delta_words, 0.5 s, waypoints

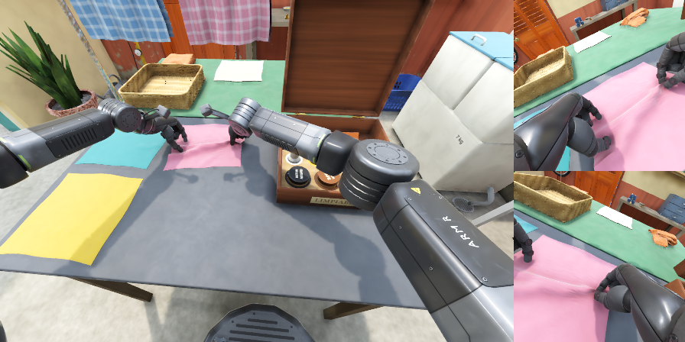R -90 469 523, -28 96 2, 7 0 100, 0, tips 15 52 123, 15 66 125, 7 46 64, -10 43 56, -22 42 51. L -266 468 521, 27 96 -2, -8 0 -100, 22, tips 15 -21 125, 15 -72 126, 6 -43 74, -10 -40 66, -21 -39 60. Base. Head 5 42. Camera 1283, -1 76 64, 100 1 0

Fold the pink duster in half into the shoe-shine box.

R down 3 near 1 tipaway 0 open 1t503519491i504477492m500499500r500500500l500500500 L down 5 close 16t500495500i500504500m500500500l500499500
